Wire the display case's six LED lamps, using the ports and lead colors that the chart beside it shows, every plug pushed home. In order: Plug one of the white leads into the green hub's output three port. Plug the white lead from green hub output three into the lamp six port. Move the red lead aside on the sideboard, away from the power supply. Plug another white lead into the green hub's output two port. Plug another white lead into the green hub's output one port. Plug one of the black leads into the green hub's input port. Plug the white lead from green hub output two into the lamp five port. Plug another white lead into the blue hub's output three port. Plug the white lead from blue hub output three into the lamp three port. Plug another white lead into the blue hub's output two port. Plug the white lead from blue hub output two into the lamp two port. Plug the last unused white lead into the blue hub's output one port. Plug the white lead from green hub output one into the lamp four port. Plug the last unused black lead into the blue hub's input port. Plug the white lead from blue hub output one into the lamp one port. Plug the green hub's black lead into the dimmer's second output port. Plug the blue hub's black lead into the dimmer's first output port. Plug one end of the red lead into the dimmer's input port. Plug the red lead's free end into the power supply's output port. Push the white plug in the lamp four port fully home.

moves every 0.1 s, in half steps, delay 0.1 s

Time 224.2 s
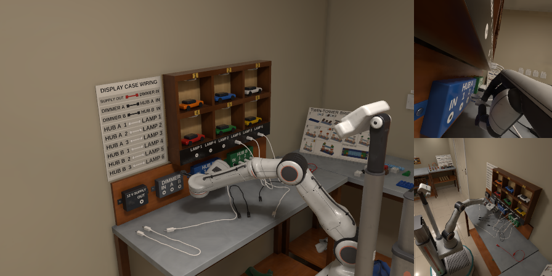C518 R505683667509567574562439548000t525551654i526581656m509565588r486562579l468560572e572631560

R493500512t501507497i501493496
R497498505t502509496i502491495m500499501
R499496504
R497498505t501506498i501494497
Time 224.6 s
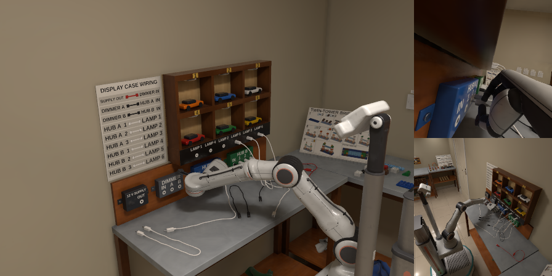C518 R503683668510567574564439547000t525551654i526580656m510564589r486562579l468560572e570633562

R497498505
R497498505
Rt501508497i501492496
Rt502510496i502490495
